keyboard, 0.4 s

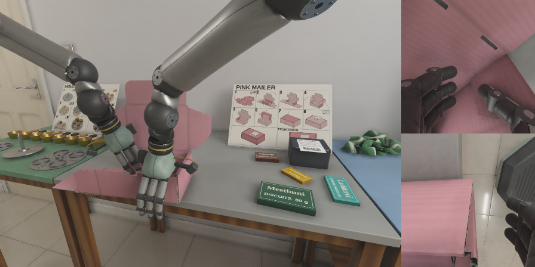R -118 328 466, -12 99 12, -19 9 -98, 101, tips 0 -60 145, 23 58 147, 0 58 147, -23 58 146. L -215 292 597, 30 91 29, -42 -14 90, 28, tips 0 23 144, 23 -23 146, 0 -23 146, -23 -23 147. Base. Camera 1121, -1 31 95, 100 2 0

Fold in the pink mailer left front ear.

R> x15 L> a27 r41 s29 e6 j1 z25 thumb 0 17 0 index 0 -11 0 middle 0 -11 0 ring 0 -11 -1
